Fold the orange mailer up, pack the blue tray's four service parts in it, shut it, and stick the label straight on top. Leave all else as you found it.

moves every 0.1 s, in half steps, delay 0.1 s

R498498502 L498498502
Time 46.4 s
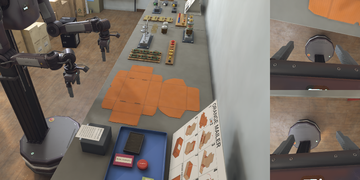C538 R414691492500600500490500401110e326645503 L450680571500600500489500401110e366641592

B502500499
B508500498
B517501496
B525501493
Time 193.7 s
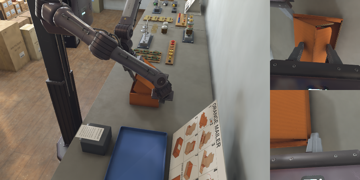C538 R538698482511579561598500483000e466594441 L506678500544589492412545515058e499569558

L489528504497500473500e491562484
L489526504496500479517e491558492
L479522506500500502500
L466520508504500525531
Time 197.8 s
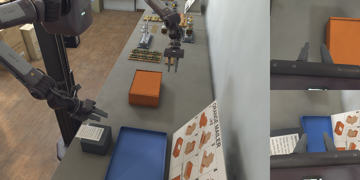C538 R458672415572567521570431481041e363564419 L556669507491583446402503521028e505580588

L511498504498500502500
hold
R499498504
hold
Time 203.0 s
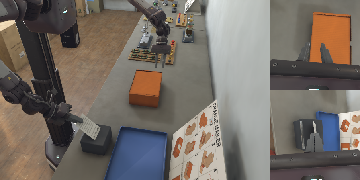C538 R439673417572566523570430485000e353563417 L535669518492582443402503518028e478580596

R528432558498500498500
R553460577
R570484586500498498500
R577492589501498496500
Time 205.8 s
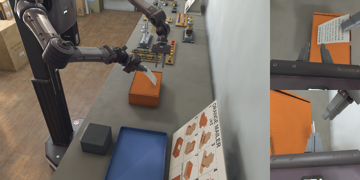C538 R515670508577560524563423489000e425597429 L535669518492582443402503518028e478580596

R483534503 L476526498506500509500
R473532505 L467540494508500514500
R471536505 L465544490508500512500
R475540504 L466542486508500510500
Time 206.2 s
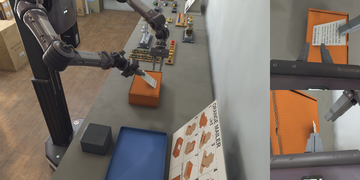C538 R511678509576560524563424488000e424601430 L530677517485584447402494518028e477584589

R481544503e507516516 L466538484507500507500
R487538504 L467538480505500505500
R493526505 L470536476506500501500
R495514503 L477532480
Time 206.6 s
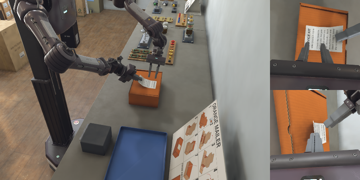C538 R508685510576560524563424488000e424604432 L524685512481585451402489518028e476588583

L486528489502500500500
R498498502498500500512 L492518497
hold
hold
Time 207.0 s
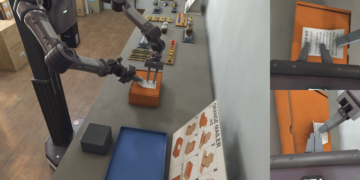C538 R508686510577559524563423488000e425605433 L522689510481586452402489518028e473592577

L495506503
hold
hold
hold
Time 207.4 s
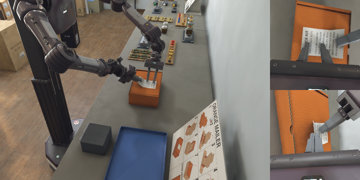C538 R508686510577560524563423489000e425605433 L522689510481586452402489518028e473592577

hold
hold
hold
R500496502
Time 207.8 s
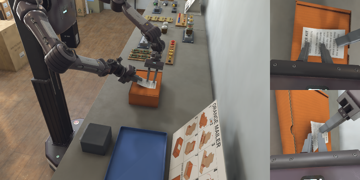C538 R508687510577560524563423489012e425605433 L522689510481586452402489518028e473592577

R500494500
R500494500
hold
R486494499502500500518
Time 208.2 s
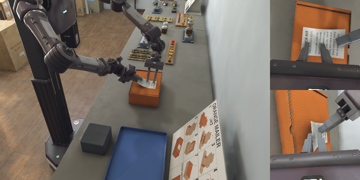C538 R508686510577560524563423489012e425604433 L522689510481586452402489518028e473592577

R462486495
R455480467504498503500
R465478427505494505500
R486472398507494507540e444440441 L493512503502500490500
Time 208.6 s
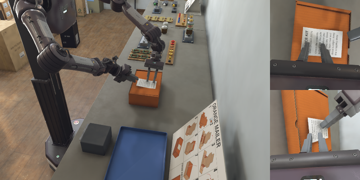C538 R501682505575560526565425488021e420602428 L522689510481586452402489518028e473592577

R507464392507494505531e452438453 L491518503505502472500
R521460396505494505500 L490508500507502471500e509498550
R527460397503496505500 L489492494508500487500
R529456396504498503500 L488486476508500501500
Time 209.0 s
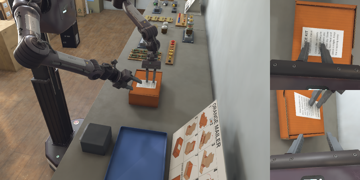C538 R502675481572562532568428487060e408589417 L522690510495590456402504518028e475590586

R527454395504498503500 L487492449505500507500
R517464420504496503500 L485506450
R505482462 L488514476500500502500
L496514501498500498500
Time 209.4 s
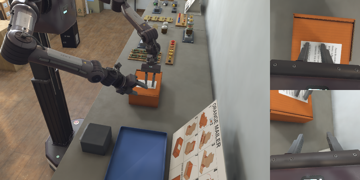C538 R507667460570562535570430487060e399582413 L520690500493591459402500518028e472592574

R502498511 L496514511497500491500
L494504511
L488490512502500500500
L472486509503500505500
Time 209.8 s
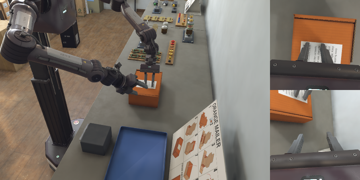C538 R508667461570563535570430487060e400582413 L519689501495591458402504518028e474591578

L447492511501500506500
L443506514
L467516512500500502500
L491516506500500498500
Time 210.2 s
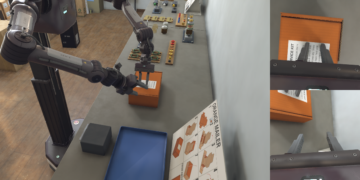C538 R508667461570563535570430487060e399582413 L510690502493591458402501518028e475591585

L497512504499500492500
L499504506
L500490512500500502500
L503486531501500504500
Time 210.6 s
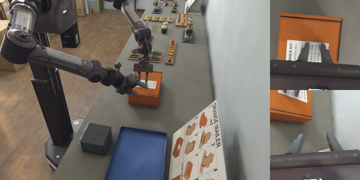C538 R508667461570563535570430487060e400582413 L510690503495591458402503518028e475591588

L508492554501502506500
L506506556
L503516531500500502500
L497516508500500498500
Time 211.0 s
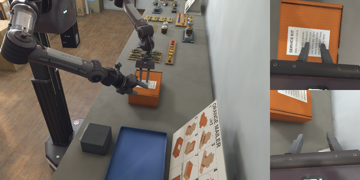C538 R508667462570563535570430487060e399582413 L512690512492590458402500519028e476590593

L498512502499500492500e500502498
L498512502499500492500
hold
hold
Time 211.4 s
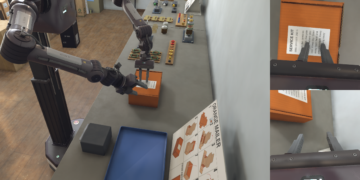C538 R507667461570562535570430487060e400582413 L512690512496590457402505519029e476590595

hold
hold
hold
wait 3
L506468523500498500531
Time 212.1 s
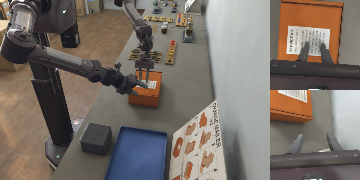C538 R508667461570563535570430487060e400582413 L512690512496590457402504519029e476590595

R500498502 L515426550499498504500
R499496504 L527416578495500503500
L525436600494502501500
L525448610494500501500e490464575
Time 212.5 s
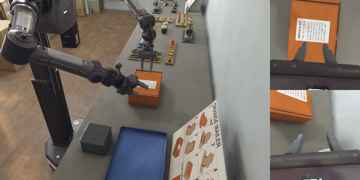C538 R508667461570563535570430487060e400582413 L517677524494590456402503518048e477583606

L527452609494500501500
L529456609493500503500
R498500500 L527462600493500503500
L515476562
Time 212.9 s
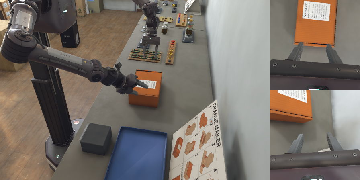C538 R508667461570563535570430487060e400582413 L524666551493587451402503518060e472575627

L502492521
L496500501500502500500
hold
hold
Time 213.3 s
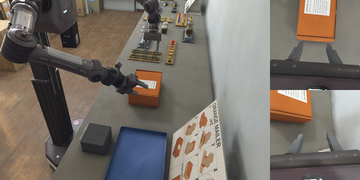C538 R508667461570563535570430487060e400582413 L525665553493587450402503519060e471575628

hold
L498498502
hold
L500498500
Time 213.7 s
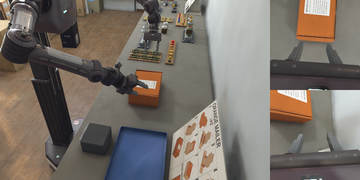C538 R508667461570563535570430487060e400582413 L525665553493587450402503519060e471575628

L498498500
hold
hold
L498498502
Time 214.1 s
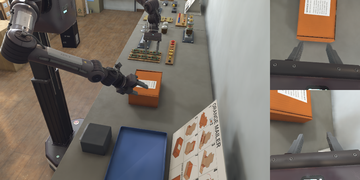C538 R508667461570563535570430487060e400582413 L525665553493587450402503519060e471575628

hold
hold
hold
hold
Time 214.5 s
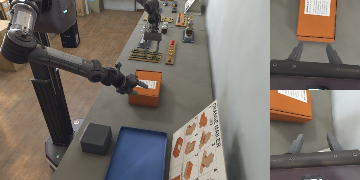C538 R508667461570563535570430487060e400582413 L525665553493587450402503519060e471575628

hold
hold
hold
hold
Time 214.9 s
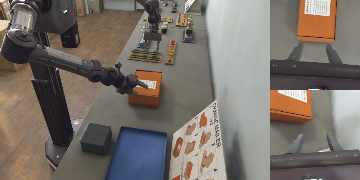C538 R508667461570563535570430487060e400582413 L525665553493587450402503519060e471575628

done
